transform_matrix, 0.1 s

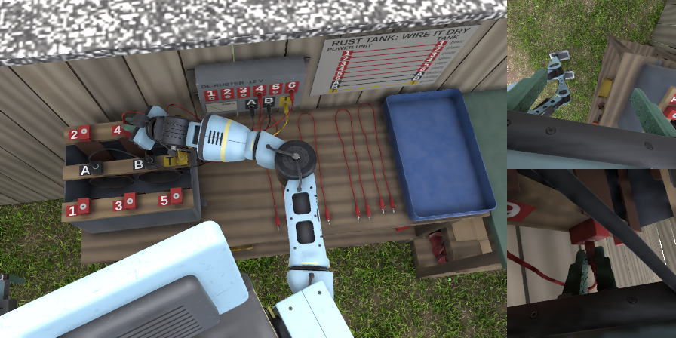R 716 -63 1010, 65 53 -54, -63 78 0, 12. L 356 318 1101, 0 -1 -100, 93 -36 0, 110. Base. Camera 123 -149 2075, 28 -15 -95, -45 -89 1
right matrix: -0.425 -0.626 0.654 0.716 -0.340 0.780 0.526 -0.063 -0.839 0.001 -0.544 1.010; gripper: 0.012
left matrix: 0.363 0.932 0.002 0.356 0.932 -0.363 -0.007 0.318 -0.006 0.004 -1.000 1.101; gripper: 0.110
base: 0.000 0.000 0.000

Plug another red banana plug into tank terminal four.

right matrix: -0.425 -0.626 0.654 0.716 -0.340 0.780 0.525 -0.063 -0.839 0.001 -0.545 1.010; gripper: 0.027
left matrix: 0.363 0.932 0.001 0.356 0.932 -0.363 -0.007 0.317 -0.006 0.004 -1.000 1.101
